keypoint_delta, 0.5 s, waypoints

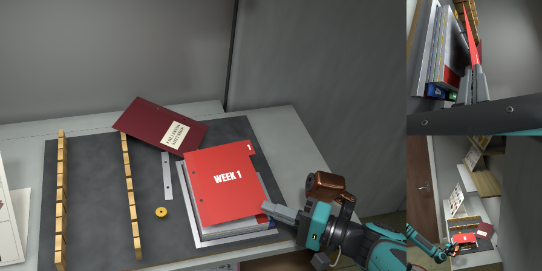R 165 690 479, -88 10 46, -11 -99 -1, 0. Base. Camera 1572, 3 71 70, 100 -5 0

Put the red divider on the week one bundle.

R501517501500497500501506500 B500500500
